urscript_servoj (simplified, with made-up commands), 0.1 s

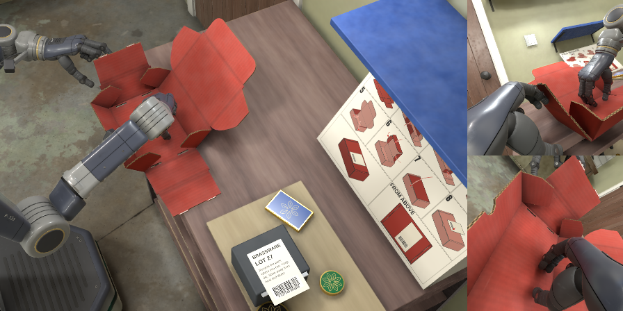R joints -5 26 -12 77 36 -76 -72, 518 -10 778, 24 -1 -97, 12 99 2, 30, tips 15 23 124, 23 67 124, 6 70 125, -10 40 66, -21 39 60. L joints 68 -16 -25 98 78 -75 -76, 431 182 825, 51 -56 -66, -72 15 -68, 69, tips 15 -5 125, 24 -89 125, 6 -89 125, -10 -40 66, -21 -39 60. Torso joints 557. Base. Camera 320 -788 1878, 24 48 -84, 90 -44 0
right: servoj([-0.0817, 0.4488, -0.2013, 1.3393, 0.6223, -1.3179, -1.2639])
right: rq_move(174)
right: set_thumb([0.015, 0.023, 0.124])
right: set_index([0.023, 0.067, 0.124])
right: set_middle([0.006, 0.070, 0.125])
right: set_ring([-0.010, 0.040, 0.066])
right: set_little([-0.021, 0.039, 0.060])
left: servoj([1.1826, -0.2862, -0.4340, 1.7124, 1.3609, -1.3039, -1.3285])
left: rq_move(72)
left: set_thumb([0.015, -0.005, 0.125])
left: set_index([0.024, -0.089, 0.125])
left: set_middle([0.006, -0.089, 0.125])
left: set_ring([-0.010, -0.040, 0.066])
left: set_little([-0.021, -0.039, 0.060])
set_torso([0.557])
set_base([0.000, 0.000, 0.0000])

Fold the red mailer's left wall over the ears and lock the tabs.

right: servoj([-0.0841, 0.4471, -0.2048, 1.3096, 0.6102, -1.3020, -1.2743])
right: rq_move(167)
right: set_thumb([0.015, 0.023, 0.125])
right: set_index([0.024, 0.074, 0.127])
right: set_middle([0.007, 0.071, 0.125])
left: servoj([1.1888, -0.3791, -0.4312, 1.7444, 1.3692, -1.2365, -1.3731])
left: rq_move(73)
left: set_thumb([0.015, -0.006, 0.125])
set_torso([0.556])
set_base([0.000, 0.000, 0.0001])
